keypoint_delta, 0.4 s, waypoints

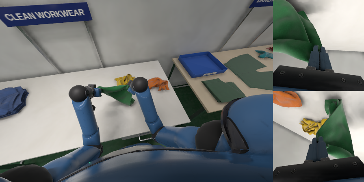R -30 538 408, -21 81 55, -55 36 -75, 4. L -256 535 368, -1 80 60, -100 -2 2, 6. Base. Head -12 55. Camera 1617, 0 82 57, 100 0 0

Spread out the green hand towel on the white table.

R501482519492496502500496508 L499486512501495506492494507
